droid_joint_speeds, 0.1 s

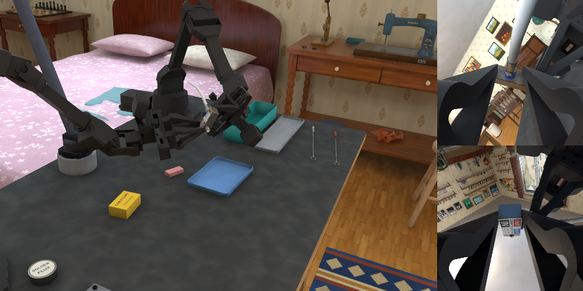R joints 72 26 112 -136 67 163, 350 2 982, 84 52 15, -54 82 20, 24. L joints 36 29 108 124 85 -19, 366 43 1008, -10 -94 31, -59 -20 -78, 26. Camera 676 -846 1373, -28 86 -43, 94 33 4

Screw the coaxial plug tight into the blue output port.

[0.00, 0.00, 0.00, 0.00, 0.00, 0.00, 0.79, 0.00, 0.01, 0.00, 0.02, 0.01, 0.00, 0.60]
